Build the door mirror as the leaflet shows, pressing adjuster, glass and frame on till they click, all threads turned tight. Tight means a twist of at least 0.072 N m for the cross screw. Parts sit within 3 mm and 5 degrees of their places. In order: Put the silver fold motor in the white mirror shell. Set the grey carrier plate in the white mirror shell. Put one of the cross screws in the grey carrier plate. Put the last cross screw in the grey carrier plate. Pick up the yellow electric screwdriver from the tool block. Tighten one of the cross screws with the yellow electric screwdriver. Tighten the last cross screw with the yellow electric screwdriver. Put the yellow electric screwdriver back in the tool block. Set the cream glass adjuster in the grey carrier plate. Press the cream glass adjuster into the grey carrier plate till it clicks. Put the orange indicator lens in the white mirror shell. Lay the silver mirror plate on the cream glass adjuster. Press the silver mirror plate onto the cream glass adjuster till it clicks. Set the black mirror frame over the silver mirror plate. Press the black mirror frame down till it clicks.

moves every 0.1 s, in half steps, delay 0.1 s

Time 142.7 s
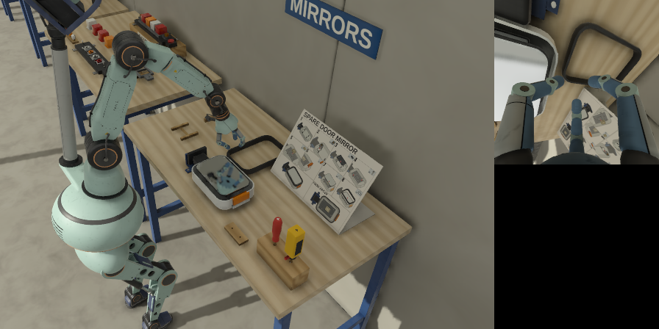C541 R492776604531594513581467549042t500470647i525514647m475514647e409662571

R521514561481426494500t500500501m499500500
R521518559478426497500t500498501
R521522559478426499500
R521526557478428501500i501501500
R522530555477432505500
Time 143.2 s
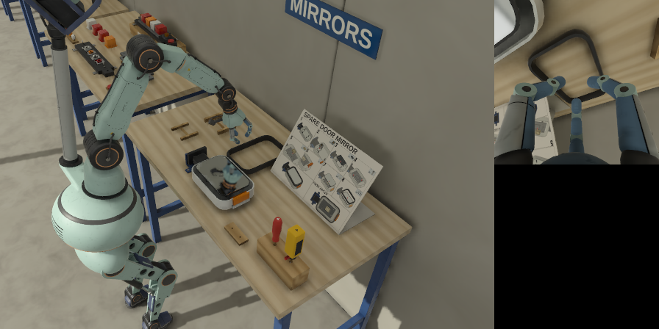C541 R498780620524596513527480594040t500472647i524514647m476514646e419668578

R520534555479434510500
R520536553480434514500
R520538551484434516500
R519542547486438514500
R517544542488446513500
